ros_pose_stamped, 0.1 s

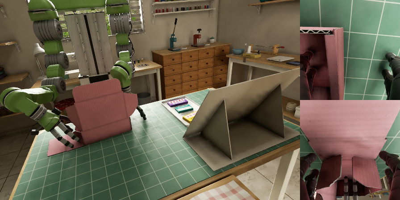R 499 -122 34, -10 57 -82, -99 -17 0, 116, tips 18 -70 145, 18 63 147, -18 78 144, -18 -73 148. L 457 137 14, 1 1 -100, -17 99 1, 126, tips 19 74 147, 18 -76 145, -18 -76 146, -18 74 147. Base. Camera 1206 87 453, -89 19 -41, 25 96 -9
right_pose: {position: {x: 0.4991, y: -0.1222, z: 0.0336}, orientation: {x: -0.729, y: 0.615, z: 0.229, w: 0.194}}
right_gripper: {position: 0.1164}
right_thumb: {thumb_x: 0.0181, thumb_y: -0.0699, thumb_z: 0.1454}
right_index: {index_x: 0.0184, index_y: 0.0625, index_z: 0.1475}
right_middle: {middle_x: -0.0184, middle_y: 0.0777, middle_z: 0.1444}
right_ring: {ring_x: -0.0184, ring_y: -0.0726, ring_z: 0.1475}
left_pose: {position: {x: 0.4574, y: 0.1373, z: 0.0141}, orientation: {x: -0.084, y: 0.996, z: 0.006, w: 0.008}}
left_gripper: {position: 0.1261}
left_thumb: {thumb_x: 0.0189, thumb_y: 0.0738, thumb_z: 0.1465}
left_index: {index_x: 0.0184, index_y: -0.0765, index_z: 0.1454}
left_middle: {middle_x: -0.0184, middle_y: -0.0756, middle_z: 0.1459}
left_ring: {ring_x: -0.0184, ring_y: 0.0737, ring_z: 0.1468}
base: {forward: 0.0000, left: 0.0000, turn_left: 0.000}

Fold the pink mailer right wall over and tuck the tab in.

right_pose: {position: {x: 0.5021, y: -0.1283, z: 0.0327}, orientation: {x: -0.730, y: 0.615, z: 0.229, w: 0.193}}
right_gripper: {position: 0.1168}
right_thumb: {thumb_x: 0.0185, thumb_y: -0.0698, thumb_z: 0.1453}
right_index: {index_x: 0.0184, index_y: 0.0624, index_z: 0.1471}
right_middle: {middle_x: -0.0184, middle_y: 0.0737, middle_z: 0.1464}
right_ring: {ring_x: -0.0184, ring_y: -0.0756, ring_z: 0.1455}
left_pose: {position: {x: 0.4544, y: 0.1369, z: -0.0001}, orientation: {x: -0.087, y: 0.995, z: 0.041, w: 0.000}}
left_gripper: {position: 0.1184}
left_thumb: {thumb_x: 0.0189, thumb_y: 0.0737, thumb_z: 0.1466}
left_index: {index_x: 0.0184, index_y: -0.0705, index_z: 0.1484}
left_middle: {middle_x: -0.0184, middle_y: -0.0730, middle_z: 0.1466}
left_ring: {ring_x: -0.0184, ring_y: 0.0736, ring_z: 0.1470}
base: {forward: 0.0000, left: -0.0002, turn_left: 0.000}
